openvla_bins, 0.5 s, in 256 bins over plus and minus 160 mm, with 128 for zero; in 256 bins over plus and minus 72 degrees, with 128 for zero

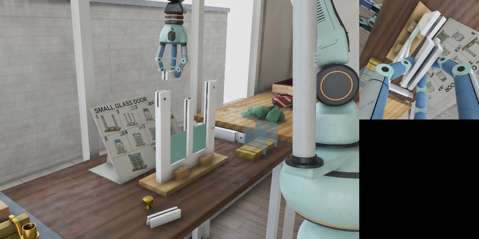R -21 -157 1044, -3 96 26, -84 -17 52, 28, tips 0 -16 150, 19 16 148, -19 16 148. Base. Camera 525, 1 -96 -28

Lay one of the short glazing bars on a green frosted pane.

145 172 148 129 139 130 24 128 128 128 128 128 128 128 128 128 128 128 128
